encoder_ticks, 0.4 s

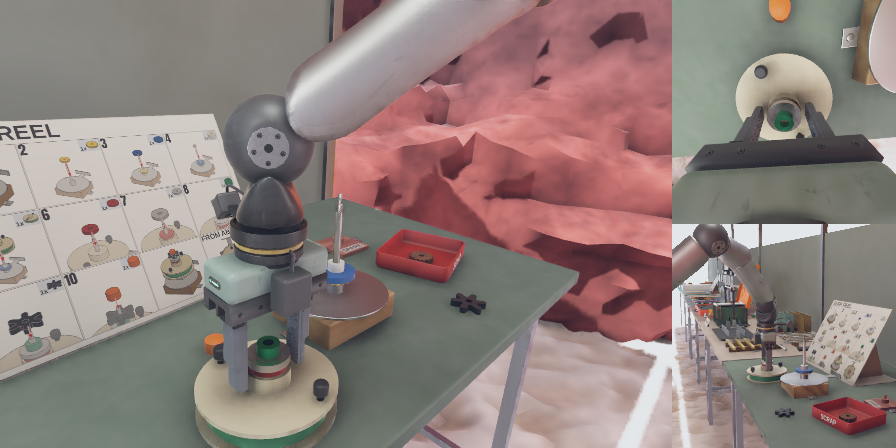R joints 10 46 44 99 -39 52 -127, 541 194 53, 0 0 -100, -4 -100 0, 59. Torso joints 479. Camera 243 425 333, 64 -69 -32, -72 -69 6
2163,2569,2551,3173,1601,2639,602,59,479

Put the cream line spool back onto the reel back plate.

2160,2575,2545,3174,1595,2632,606,59,479
